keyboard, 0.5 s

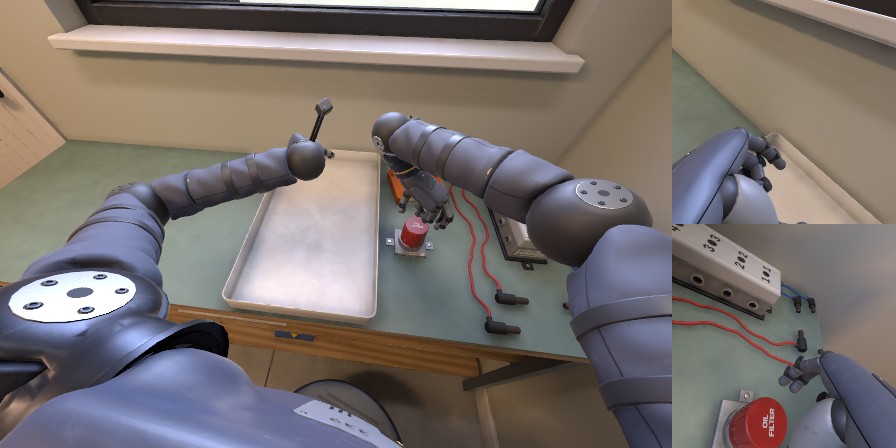R 203 456 393, 0 100 0, 87 0 -49, 72, tips 15 3 125, 24 90 125, 6 91 125, -10 40 66, -21 39 60. L -45 400 579, 46 62 64, 81 0 -59, 39, tips 15 -10 124, 15 -84 125, 6 -43 74, -10 -40 67, -22 -39 60. Base. Head 26 51. Camera 575, 0 78 63, 100 0 0

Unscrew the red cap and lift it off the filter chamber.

R> a1 f42 x2 index 0 -2 0 middle 0 -2 0 ring 0 0 -1 little 0 1 0
